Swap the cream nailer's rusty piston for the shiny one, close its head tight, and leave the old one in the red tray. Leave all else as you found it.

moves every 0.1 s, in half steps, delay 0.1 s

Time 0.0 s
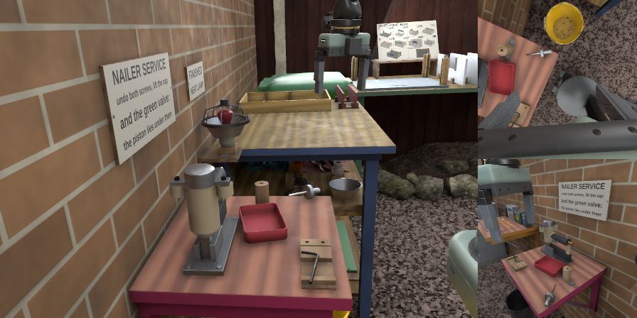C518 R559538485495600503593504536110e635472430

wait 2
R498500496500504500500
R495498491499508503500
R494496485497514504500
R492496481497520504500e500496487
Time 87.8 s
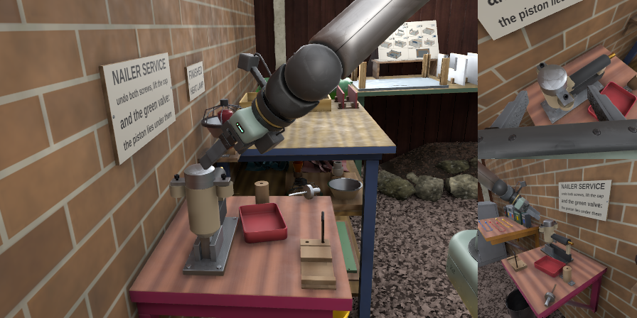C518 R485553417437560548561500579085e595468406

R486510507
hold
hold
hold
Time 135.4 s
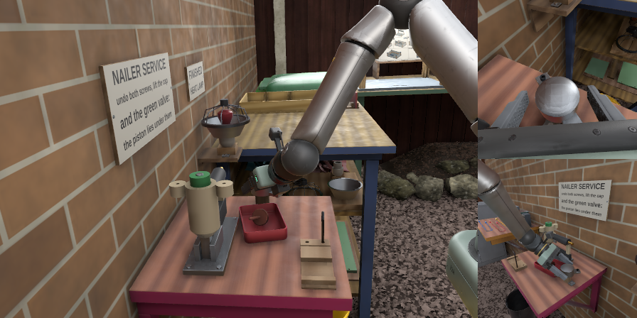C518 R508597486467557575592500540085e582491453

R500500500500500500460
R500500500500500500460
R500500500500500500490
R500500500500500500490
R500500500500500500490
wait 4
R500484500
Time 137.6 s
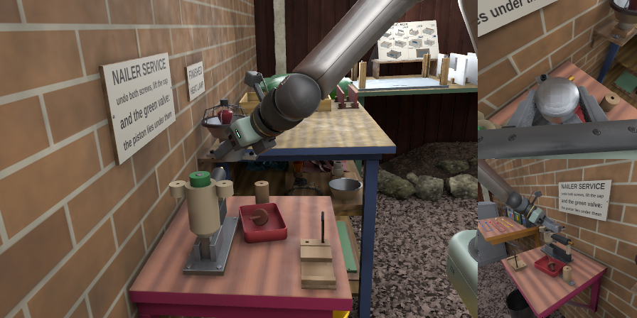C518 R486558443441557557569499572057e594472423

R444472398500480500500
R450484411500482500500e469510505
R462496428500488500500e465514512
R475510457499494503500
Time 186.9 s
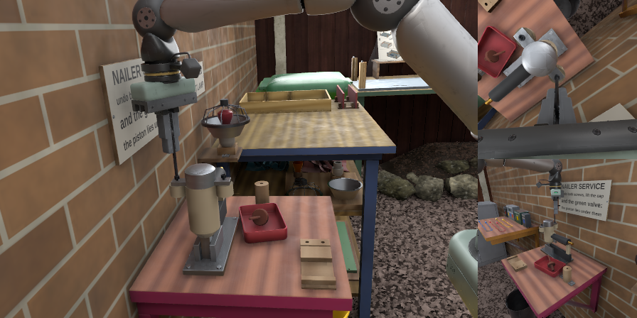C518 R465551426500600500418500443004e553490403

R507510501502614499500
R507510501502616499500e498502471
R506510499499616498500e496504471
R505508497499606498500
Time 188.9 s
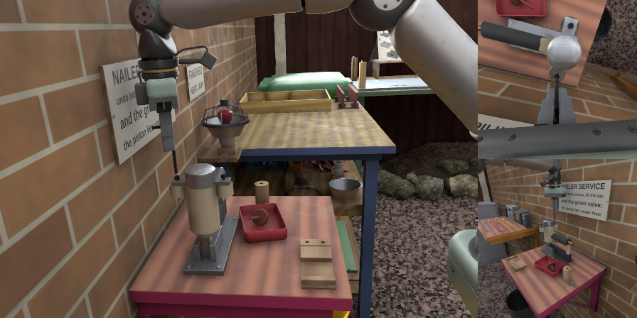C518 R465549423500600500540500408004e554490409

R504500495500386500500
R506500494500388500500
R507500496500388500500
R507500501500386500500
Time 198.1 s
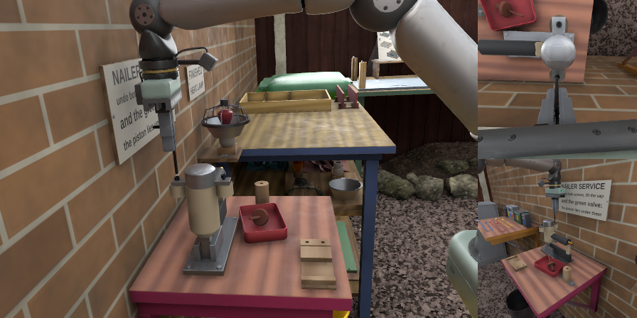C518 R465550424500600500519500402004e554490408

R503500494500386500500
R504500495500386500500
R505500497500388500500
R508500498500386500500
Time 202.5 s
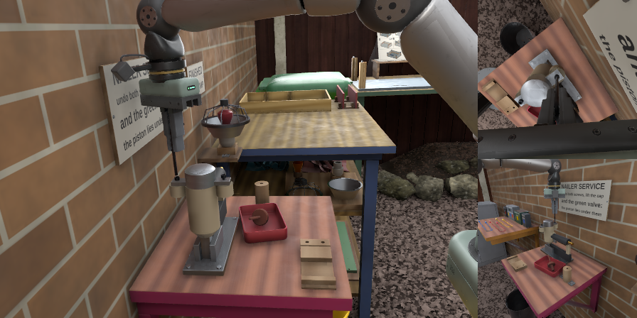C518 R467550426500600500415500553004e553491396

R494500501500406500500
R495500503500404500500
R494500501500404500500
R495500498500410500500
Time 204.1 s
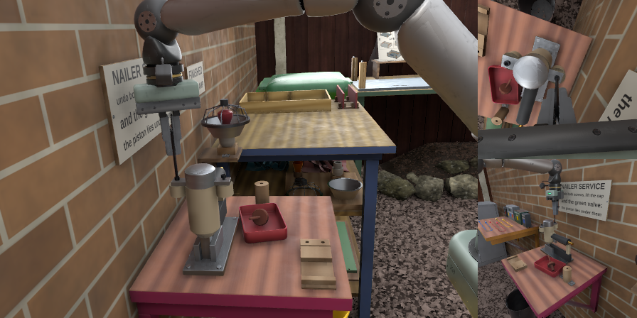C518 R466552426500600500400500491004e553491400

R504504500500580500500
R504504498500576500500e498502479
R504504498500570500500
R502504499500546500500
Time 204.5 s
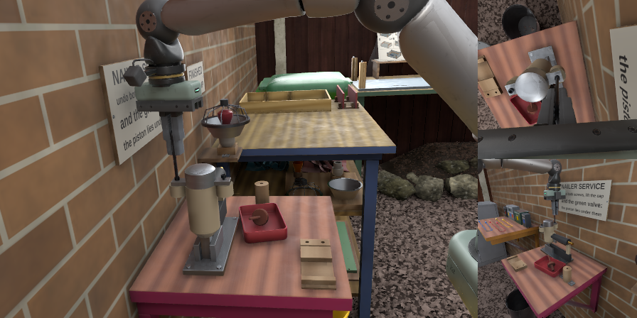C518 R467552426501600500411500546005e552491396

hold
hold
R499504498501496502500
R497504499501486502500
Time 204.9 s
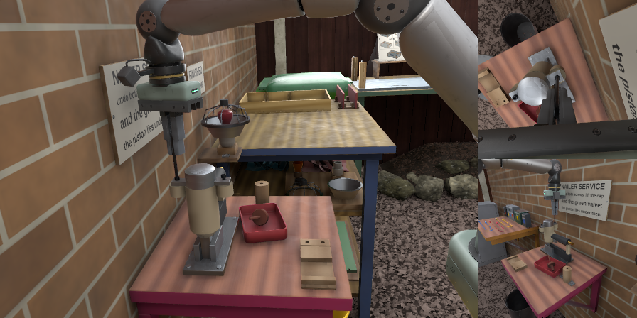C518 R467552426500600500410500544005e552491396

R497502499500484500500
R498500501500484500500
R500488500500486500500
R500476500500484500500
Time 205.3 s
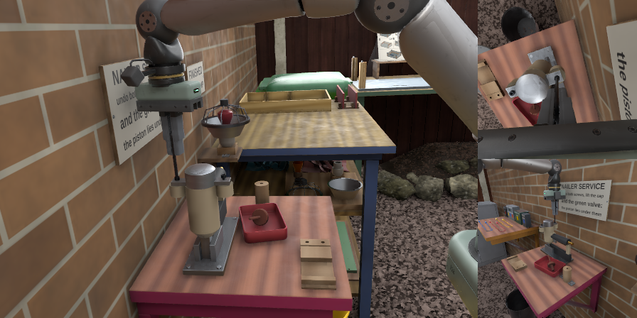C518 R467551426501600500406500535004e553491397

R504472500501466502500
R511476499501444502500
R514480497500424500500
R515486494500408500500
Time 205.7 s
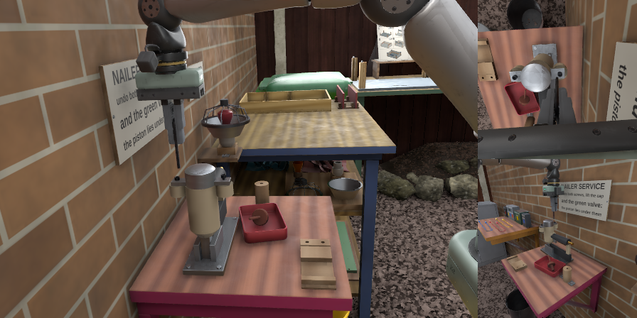C518 R469546425499600501400499495004e556488399

R518488495500402500500
R519488497501400502500
R516490496503400501500
R518490495503400501500
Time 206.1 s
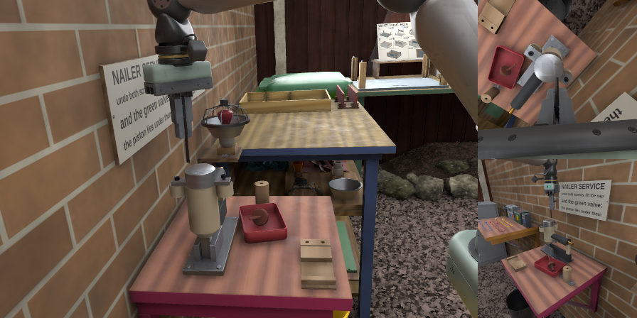C518 R473543424498600501431499427004e562484401

R519492497502400499500
R519492497502400499500
R518494495504398498500
R520494494504398500500
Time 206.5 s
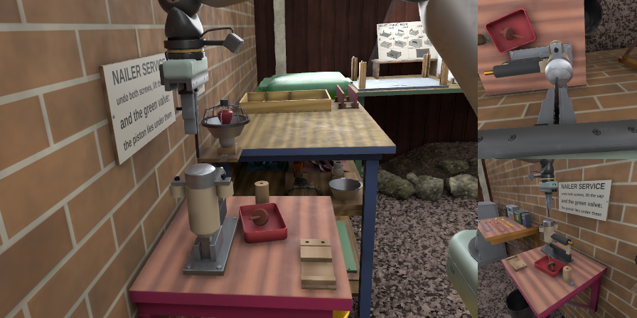C518 R477542424498600501502501400004e567480404

R520494494502400499500
R519494497501400497500
R518494495502400499500
R520494494502400499500
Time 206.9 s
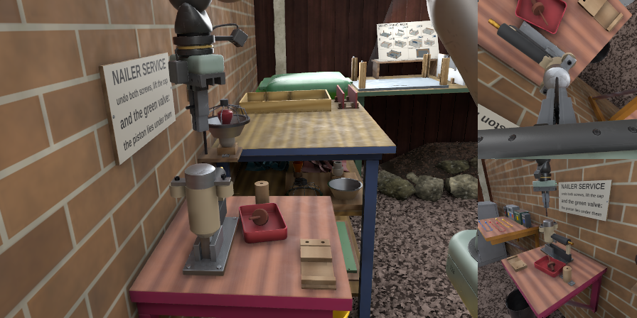C518 R481540422498600501571502430004e572477406

R518496495501400497500
R518498495501400497500
R520498494501398497500
R520496494501398497500
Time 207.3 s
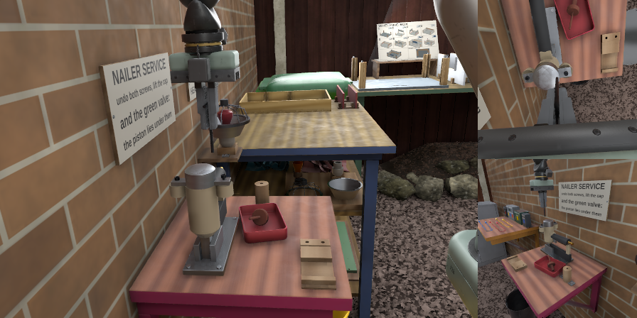C518 R485540421499600501600501500004e575476409

R518500495499400498500
R518502495499402498500
R516506496500412500500
R512510496500426500500
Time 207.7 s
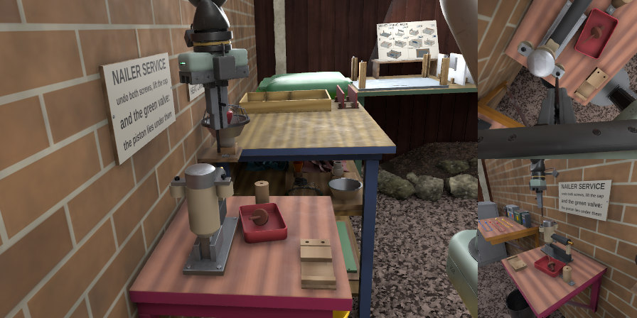C518 R489540420500600500574500567004e579474410

R507512496500450500500
R504512498500474500500
R502508499500490500500
hold
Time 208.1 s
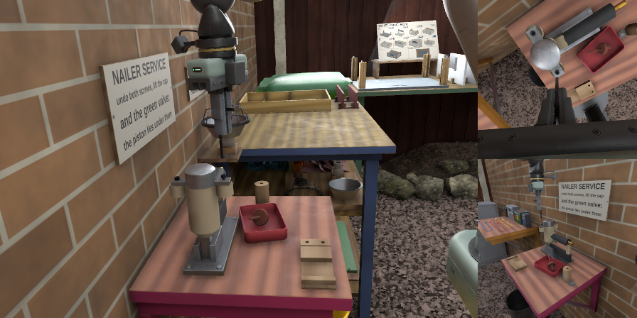C518 R490543420500600500555500583004e580474411

hold
hold
R498512501
R499526503
R501532502
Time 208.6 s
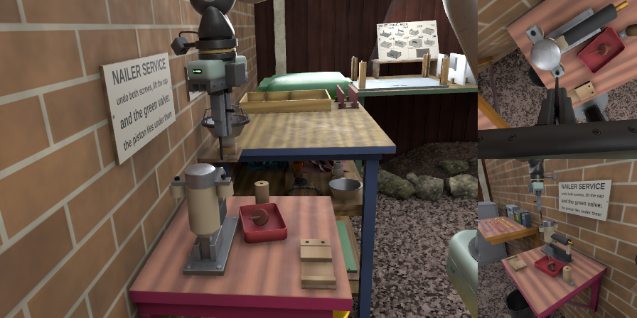C518 R490545420500600500555500583004e579474411

R500530500500498500500
R500526500
R500520500500508500500
R499510498500550500500
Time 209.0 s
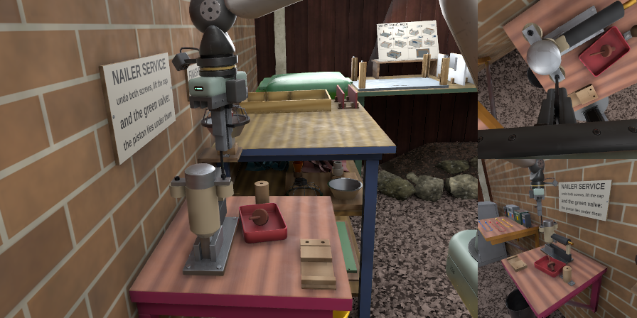C518 R490550420500600500555500583004e579475412

R494510497500594500500
R494510497499614498500e489502479
R492510498499618498500
R493510499500618500500
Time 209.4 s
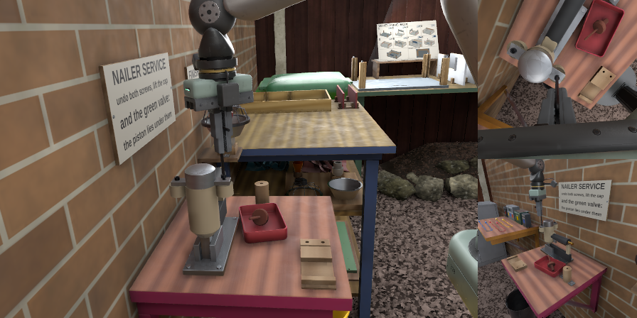C518 R489551419500600500598500518004e577475408

R492510502500618500500
R493510504500618500500
R493510504500618500500
R494510506500618500500
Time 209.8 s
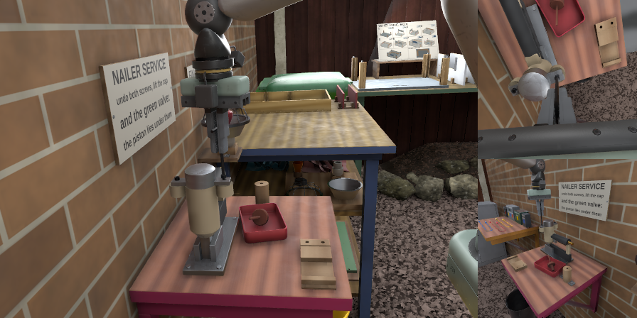C518 R488551419499600500582500443004e576475405

R495510507499618498500
R498510508500618500500
R499510507500618500500
R499510507500618500500
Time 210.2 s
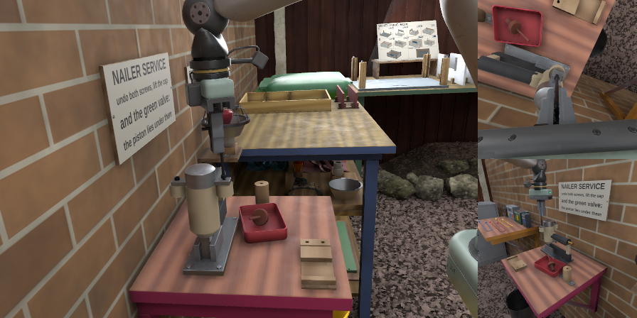C518 R487551421499600500496500400004e574476402

R502510508499618498500
R504510507500618500500
R505510504502618499500
R505510504502618499500
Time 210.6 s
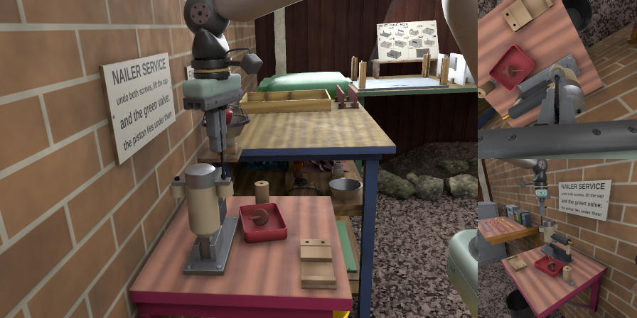C518 R488551422499600500427499432004e574476399

R506510503500618500500
R507510501500618500500
R506510499501618497500
R505510497499618498500
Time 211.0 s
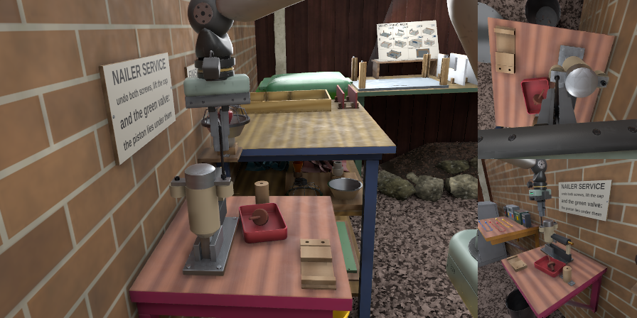C518 R489551423500600500403500526004e574476396

R505510497500618500500
R504510495502618499500
R503510494502618499500e496506471
R501510493500618500500
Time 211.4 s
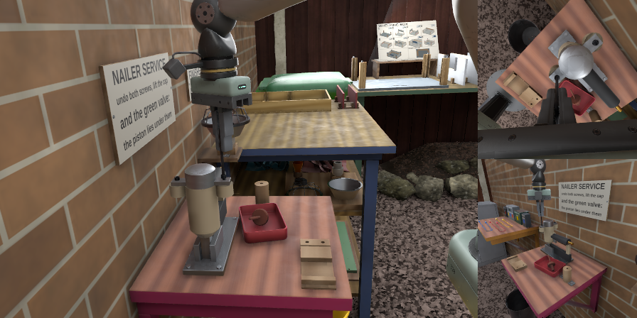C518 R490551422500600500449500586004e574476391

R501510493500610500500
R500510496499568498500
hold
R500508500502504499500
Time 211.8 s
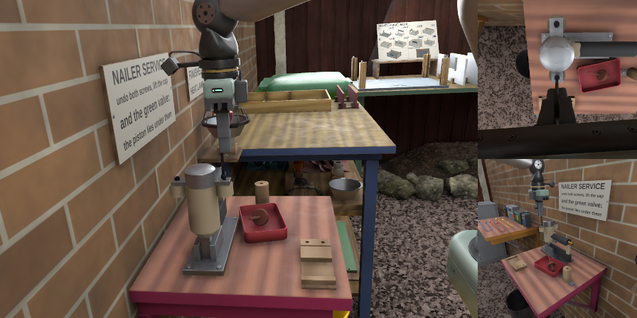C518 R491551421500600499510501599004e573477388

R500508500502502499500
hold
hold
R500498500
R498488501499492498500
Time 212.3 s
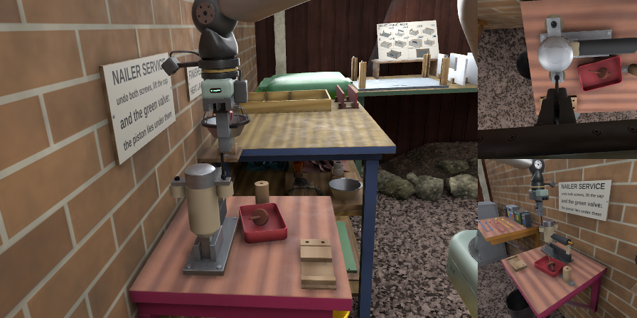C518 R491551421500600500511500599004e574477388

R499488503500452500500
R498496505500410500500
R498500505500392500500
R497500506500388500500
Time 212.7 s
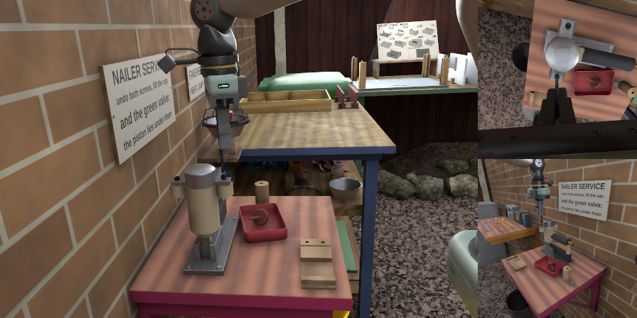C518 R490549422500600500455500589004e574476391

R497500506500388500500
R496502505500388500500
R494500501500388500500
R491500500498388501500
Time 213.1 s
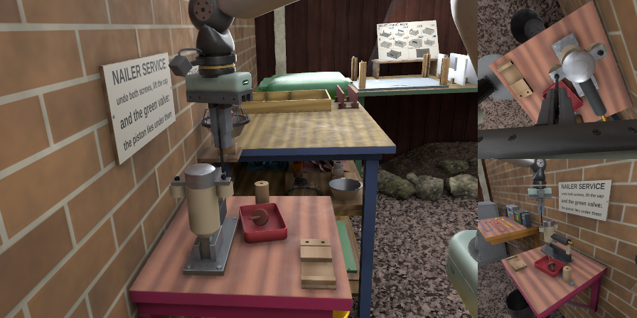C518 R489549423500600500406500534004e574476395

R492500502500388500500
R493500499500388500500
R495500496500386500500
R495500496500386500500
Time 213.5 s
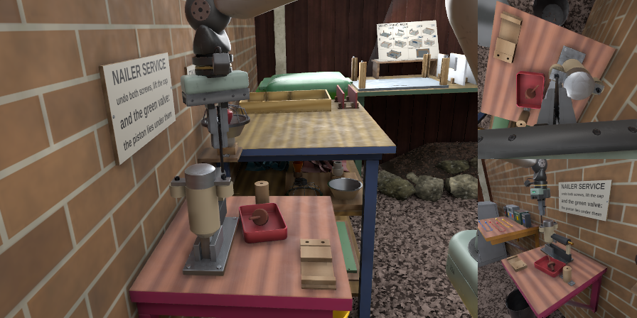C518 R488549422500600500413500451004e574476399

R495500496500388500500
R497500495500388500500
R499500494500388500500
R498500492500388500500
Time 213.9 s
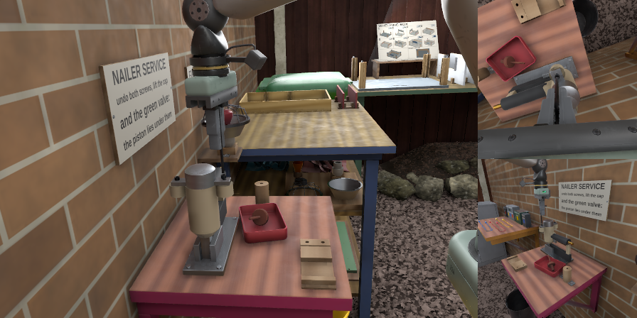C518 R487549421500600500492500400004e574476402

R501500493500388500500
R503500494500388500500
R503500494500388500500
R504500495500388500500
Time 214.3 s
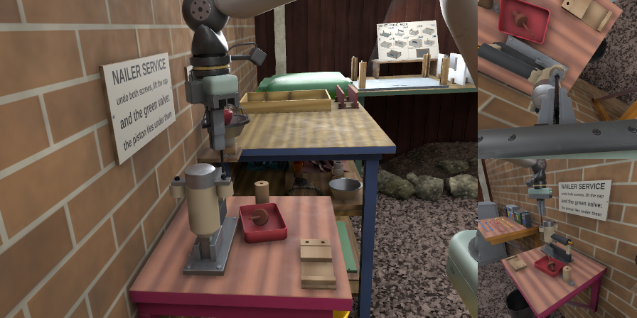C518 R487549420500600500562500422004e575476405

R507500496500388500500
R508500498500388500500
R506500499500386500500
R505500502500386500500
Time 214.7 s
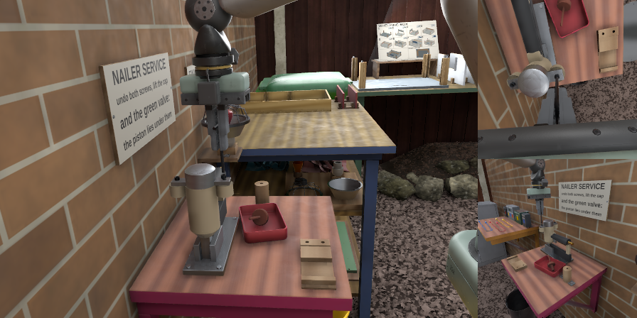C518 R489549419500600500600500497004e577475408

R506500503500388500500
R506502503498396501500
R504510503500436500500e503498501
R500518500500486500500
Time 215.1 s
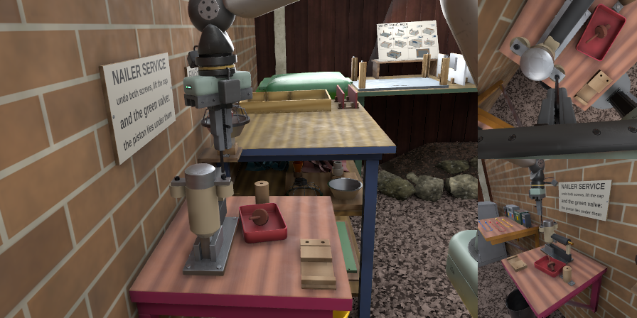C518 R490550420500600499573500569004e578475410

R498512496500544500500
R495510498500592500500
R492510498500612500500
R493510499500614500500
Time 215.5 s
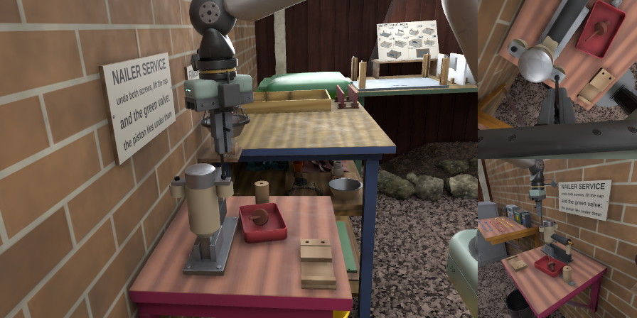C518 R489551419500600500594500533004e577475408

R492510502499614498500
R492510502499614498500
R493510504500616500500
R494510506500616500500
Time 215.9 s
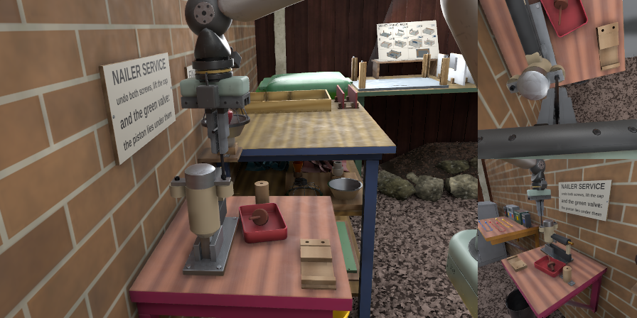C518 R488551419500600500580500441004e576475405

R495510507500614500500
R497510506500614500500
R498510508500616500500
R499510507500616500500
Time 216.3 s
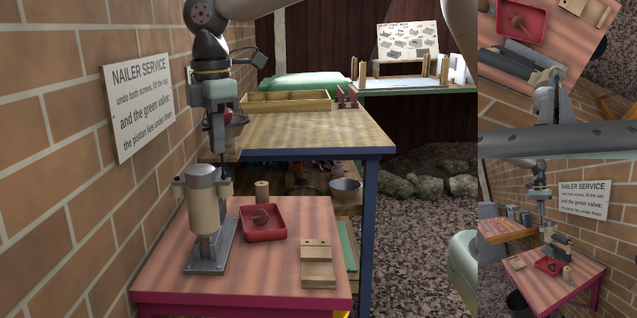C518 R487551421499600500518500402004e574476402

R499510507500616500500
R502510508500614500500
R503510505499614498500
R505510504500616500500
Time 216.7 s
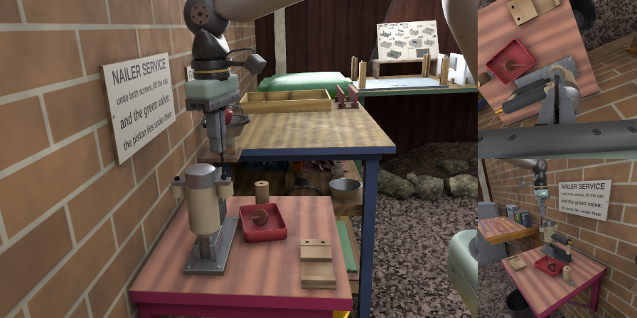C518 R487551422500600500437500422004e574476400

R506510503502616499500
R505510502502614499500
R507510501499614498500
R506510499500616500500e497502477
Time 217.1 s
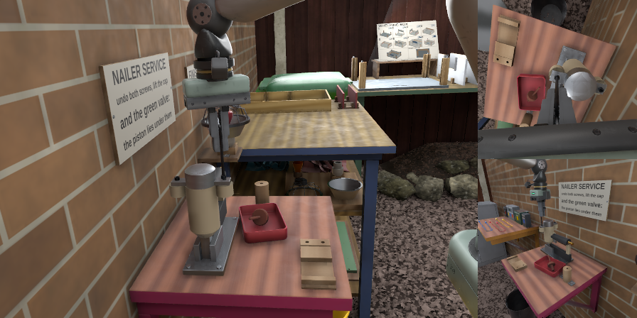C518 R489551423500600500400500498004e574476396

R505510497500616500500e497504472
R504510495501614497500
R504510495499614498500
R503510494500616500500
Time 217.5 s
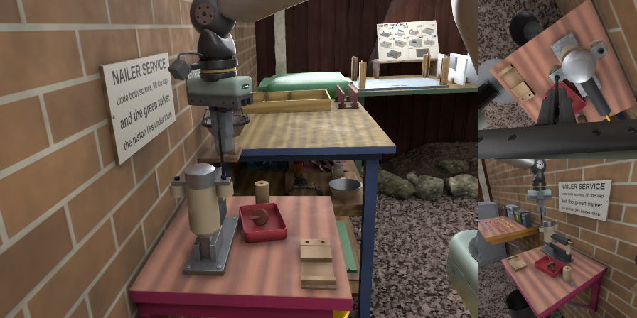C518 R490551422500600500433501574004e573476391

R501510493502616499500
R501510493501608497500
R500510496500568500500
R499510498500524500500
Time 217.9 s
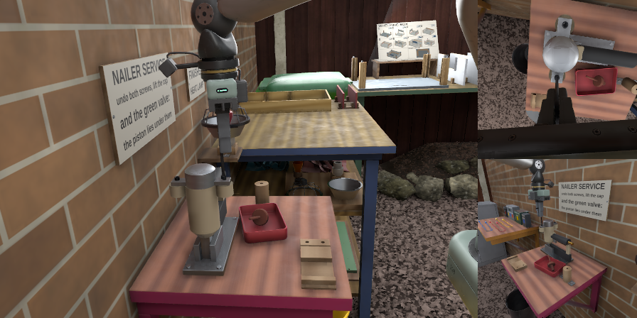C518 R491551421500600500506500600004e573477387

hold
hold
R500498500
R500488500502494499500
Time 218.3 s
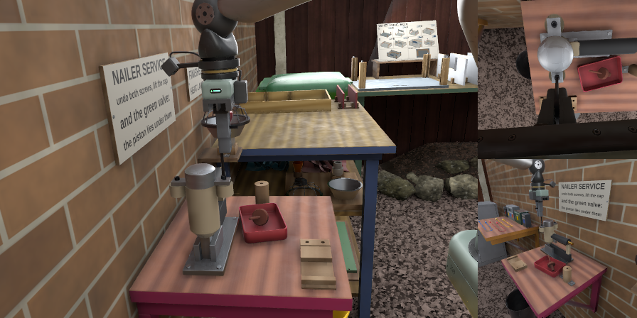C518 R491551421500600499511501599004e573477387

R499488503500452500500
R498496505500406500500
R498502508500388500500
R497500506500384500500
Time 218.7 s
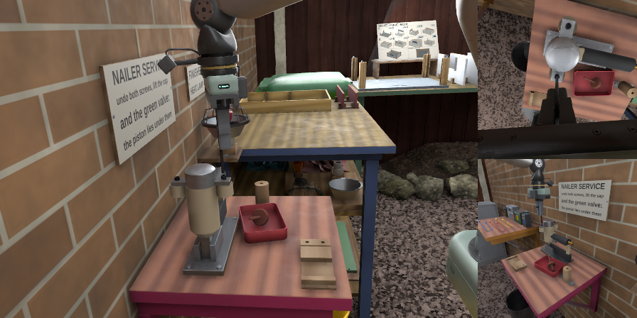C518 R490549422500600500463500593004e574476391

R494500506500384500500
R496500505500384500500
R495500503500384500500
R492500502500384500500
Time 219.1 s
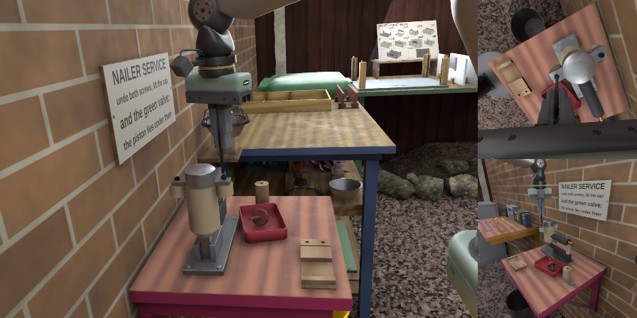C518 R489549423500600500405500530004e574476395

R491500500500384500500
R492500498500384500500
R495500496500384500500
R495500496500382500500
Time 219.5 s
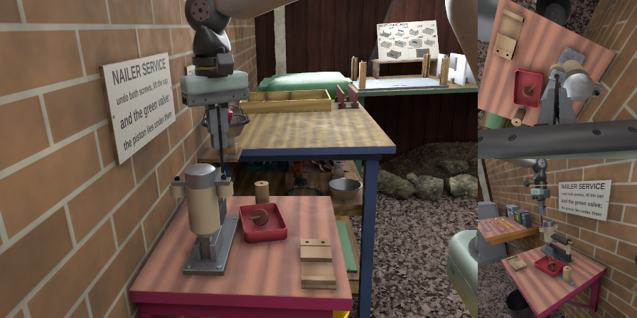C518 R488549422500600500417500445004e574476399

R495500496500382500500
R496500493500384500500
R498500492500384500500
R501500493500384500500
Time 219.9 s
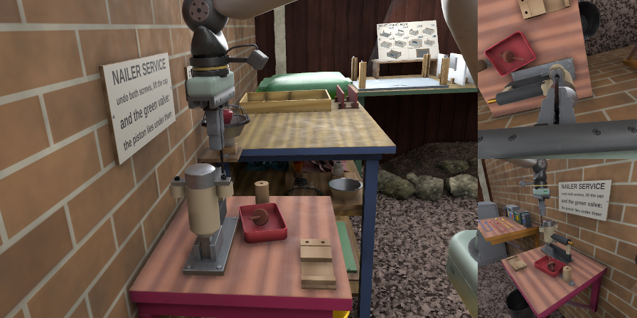C518 R487549421500600500492500400004e574476402

R503500494500384500500
R503500494500384500500
R504500495500382500500
R507500496500382500500
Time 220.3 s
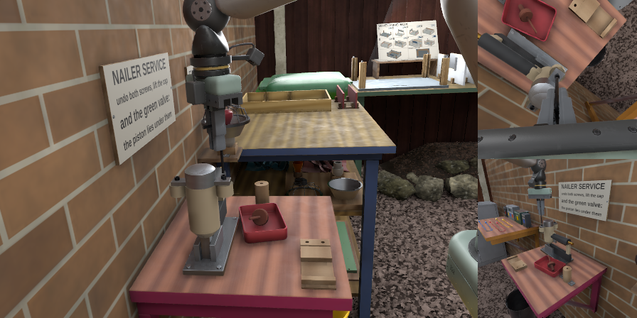C518 R487549420500600500573500431004e576475405

R507500496500384500500
R506500499500384500500
R507500501500384500500
R507502501500392500500
